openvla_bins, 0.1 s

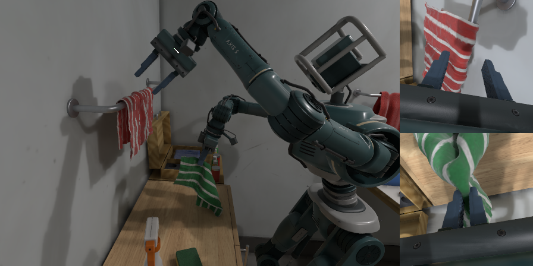R 3 112 914, -37 88 29, -4 30 -95, 10. L -131 -132 588, -73 65 23, -69 -70 -20, 50. Base. Camera 585, 3 -95 -30

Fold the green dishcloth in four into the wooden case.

121 133 130 127 127 131 13 128 128 128 128 128 128 115 128 128 128
